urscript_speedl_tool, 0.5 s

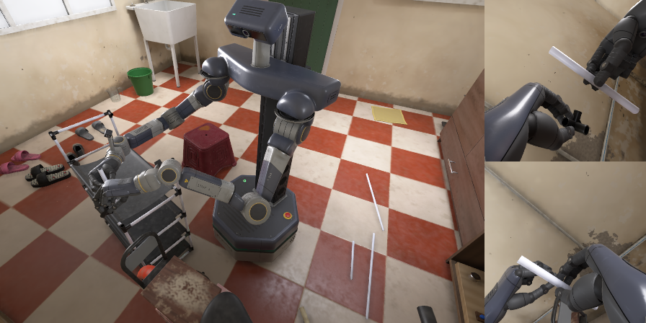R -448 612 547, 65 2 -76, -76 -1 -65, 7, tips 15 35 124, 24 57 125, 6 57 125, -11 43 56, -22 42 51. L -419 617 463, -52 78 -35, 83 56 2, 7, tips 13 -35 124, 22 -58 126, 5 -56 125, -10 -43 56, -22 -42 51. Base. Camera 1392, 1 67 74, 100 -1 0

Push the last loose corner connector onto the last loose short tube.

speedl(in_tool([-0.150, 0.038, 0.020, 0.00, 0.00, 0.00]), a=5) # right
rq_move(255) # right
set_thumb([0.000, 0.000, 0.000]) # right
set_index([0.000, 0.000, 0.000]) # right
set_middle([0.000, 0.000, 0.000]) # right
set_ring([0.000, 0.000, 0.000]) # right
set_little([0.000, 0.000, 0.000]) # right
speedl(in_tool([0.024, 0.049, 0.135, 0.00, 0.00, 0.00]), a=5) # left
rq_move(255) # left
set_thumb([0.000, 0.000, 0.000]) # left
set_index([0.000, 0.000, 0.000]) # left
set_middle([0.000, 0.000, 0.000]) # left
set_ring([0.000, 0.000, 0.000]) # left
set_little([0.000, 0.000, 0.000]) # left
set_base([0.000, 0.000, 0.000])
